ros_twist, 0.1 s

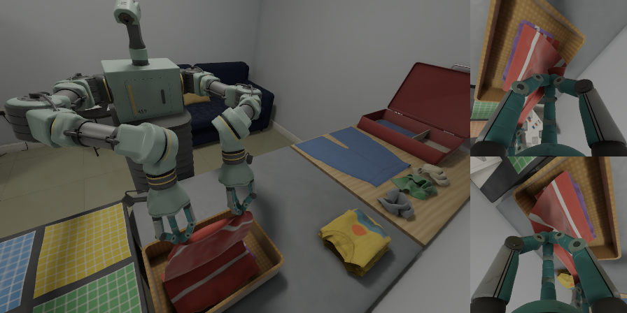R 681 -97 1033, 33 0 -95, -47 87 -16, 0, tips 0 -6 145, 3 3 147, -11 5 146. L 681 83 1033, 33 0 -95, 47 87 17, 0, tips 0 8 146, 5 -1 147, -9 -3 147. Base. Camera 955 -147 1492, -64 46 -61, 53 84 8

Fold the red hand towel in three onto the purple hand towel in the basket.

right_twist: {linear: {x: 0.042, y: -0.002, z: -0.049}, angular: {x: 0.00, y: -0.18, z: 0.02}}
right_gripper: {position: 0.040}
right_thumb: {thumb_x: 0.000, thumb_y: 0.000, thumb_z: 0.000}
right_index: {index_x: 0.000, index_y: 0.000, index_z: 0.000}
right_middle: {middle_x: 0.000, middle_y: 0.000, middle_z: 0.000}
left_twist: {linear: {x: 0.039, y: 0.007, z: -0.048}, angular: {x: 0.00, y: -0.18, z: 0.01}}
left_gripper: {position: 0.043}
left_thumb: {thumb_x: 0.000, thumb_y: 0.000, thumb_z: 0.000}
left_index: {index_x: 0.000, index_y: 0.000, index_z: 0.000}
left_middle: {middle_x: 0.000, middle_y: 0.000, middle_z: 0.000}
cmd_vel: {linear: {x: 0.000, y: 0.000}, angular: {z: 0.00}}
